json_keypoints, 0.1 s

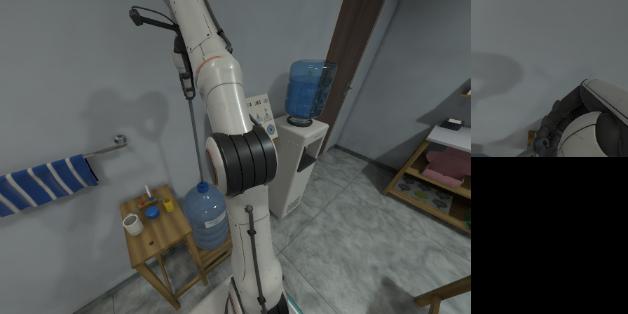R 616 -134 540, 0 -1 -100, 93 -37 0, 5, tips 22 52 176, 34 82 178, 9 75 178, -15 61 79, -31 59 72. Base. Camera 10 104 698, 64 -48 -60, -60 -80 0
{"arm": {"points": [616.4, -133.5, 659.8, 604.7, -129.6, 539.8, 628.1, -138.9, 539.8], "thumb": [21.6, 52.0, 176.4], "index": [34.1, 81.7, 177.9], "middle": [9.2, 75.3, 177.6], "ring": [-14.7, 61.0, 79.4], "little": [-31.2, 59.3, 72.4]}, "base": [0.0, 0.0, 0.000]}

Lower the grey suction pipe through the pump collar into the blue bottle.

{"arm": {"points": [618.1, -134.5, 658.2, 608.3, -131.3, 538.3, 626.9, -138.7, 538.2], "thumb": [24.2, 62.0, 173.5], "index": [31.8, 72.4, 175.1], "middle": [9.3, 75.0, 177.6], "ring": [-15.0, 61.5, 78.6], "little": [-30.0, 58.4, 72.9]}, "base": [0.0, -0.1, 0.000]}
